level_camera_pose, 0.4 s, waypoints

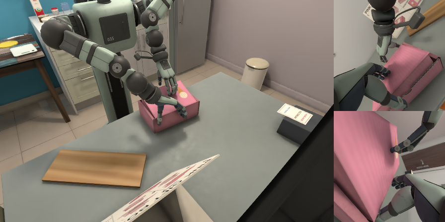R 3 496 534, 16 95 -27, 89 -2 46, 81, tips 12 -10 103, 18 89 104, 3 89 106, -11 90 102. L -20 448 674, -2 100 4, -51 -5 86, 73, tips 13 3 105, 17 -82 106, 3 -83 105, -11 -82 102. Base. Camera 1379, -2 65 76, 100 3 0
R501624384516595473589498546081t500500500i500500500m500500500r500500500 L495612419498600504449495586073t500500500i500500500m500500500r500500500 B500500500

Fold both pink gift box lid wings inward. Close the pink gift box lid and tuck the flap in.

R501624383r500499500 L494617420487597521450476583073t500501500i500499499m500502501r500499500
